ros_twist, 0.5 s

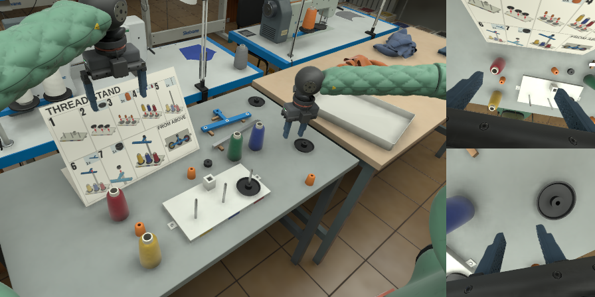R 656 -429 90, -1 1 -100, -34 -94 -1, 48. L 795 110 329, 0 0 -100, 0 -100 0, 110. Base. Camera 164 304 745, 57 -48 -67, -59 -80 8

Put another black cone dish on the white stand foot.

right_twist: {linear: {x: -0.017, y: -0.136, z: -0.036}, angular: {x: -0.01, y: -0.01, z: 0.00}}
right_gripper: {position: 0.048}
left_twist: {linear: {x: 0.000, y: 0.000, z: 0.000}, angular: {x: 0.00, y: 0.00, z: 0.00}}
left_gripper: {position: 0.110}
cmd_vel: {linear: {x: 0.000, y: 0.000}, angular: {z: 0.000}}
